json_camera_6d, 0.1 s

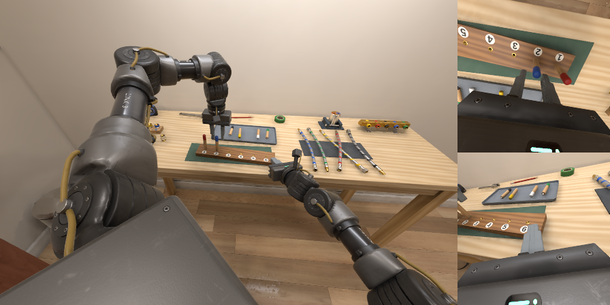R 187 34 734, -20 -35 92, 98 -13 16, 0. L -48 -69 774, 0 76 65, -99 -11 13, 31. Camera 535, 0 -76 -65
{"right": {"position": [0.187, 0.034, 0.734], "rotation": [-0.064, -0.927, -0.368, 0.979, -0.131, 0.159], "gripper": 0.000}, "left": {"position": [-0.048, -0.069, 0.774], "rotation": [-0.170, 0.637, -0.752, -0.985, -0.112, 0.128], "gripper": 0.031}}

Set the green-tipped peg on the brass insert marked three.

{"right": {"position": [0.189, 0.040, 0.738], "rotation": [-0.067, -0.934, -0.351, 0.979, -0.130, 0.158], "gripper": 0.000}, "left": {"position": [-0.028, -0.098, 0.784], "rotation": [-0.175, 0.673, -0.718, -0.985, -0.115, 0.132], "gripper": 0.031}}
